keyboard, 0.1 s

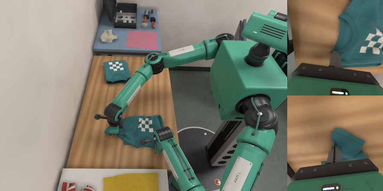R -109 985 546, 0 100 -1, -1 1 100, 3. L 122 981 470, -5 98 21, -1 -21 98, 0. Base. Camera 999, 4 76 65, 100 -5 0

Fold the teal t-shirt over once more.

R> x3
